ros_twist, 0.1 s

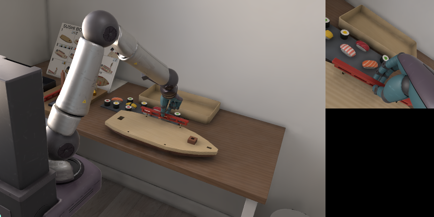R 554 -106 89, -1 14 -99, 100 4 0, 7, tips 14 36 124, 24 58 125, 6 58 125, -11 43 56, -21 40 53. Base. Camera -534 -589 721, 81 37 -46, 46 -88 10

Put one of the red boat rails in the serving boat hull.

twist: {linear: {x: -0.004, y: 0.006, z: -0.009}, angular: {x: -0.02, y: -0.05, z: -0.04}}
gripper: {position: 0.000}
thumb: {thumb_x: 0.000, thumb_y: 0.000, thumb_z: 0.000}
index: {index_x: 0.000, index_y: 0.000, index_z: 0.000}
middle: {middle_x: 0.000, middle_y: 0.000, middle_z: 0.000}
ring: {ring_x: 0.000, ring_y: 0.000, ring_z: 0.000}
little: {little_x: 0.000, little_y: 0.000, little_z: 0.000}
cmd_vel: {linear: {x: 0.000, y: 0.000}, angular: {z: 0.00}}
